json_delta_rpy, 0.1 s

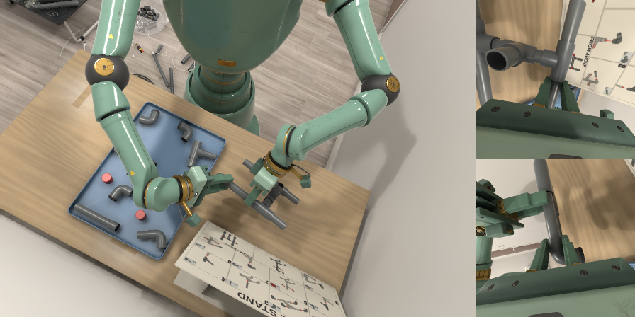R 556 13 126, -32 83 -46, 43 -31 -85, 25. L 597 84 130, 44 -33 -84, 68 -49 55, 20. Base. Camera 802 -47 921, -37 11 -92, -3 99 12

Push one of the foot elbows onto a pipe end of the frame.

{"right": {"position": {"x": 1.4, "y": 3.6, "z": -0.7}, "rotation": {"roll": 0.2, "pitch": -0.2, "yaw": -0.1}, "grip": 0.00}, "left": {"position": {"x": -1.4, "y": -2.0, "z": -0.2}, "rotation": {"roll": -0.2, "pitch": 0.2, "yaw": -0.3}, "grip": 0.00}}
